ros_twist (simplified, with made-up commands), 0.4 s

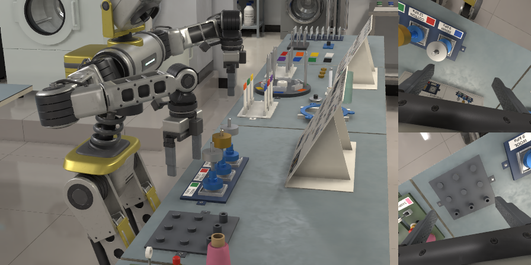R 318 -335 1002, 0 0 -100, 21 98 0, 110. L 307 195 1051, 0 0 -100, -21 98 0, 110. Base. Camera 768 -1701 1567, -27 91 -32, 96 28 -2

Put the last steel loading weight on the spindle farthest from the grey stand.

finished: true
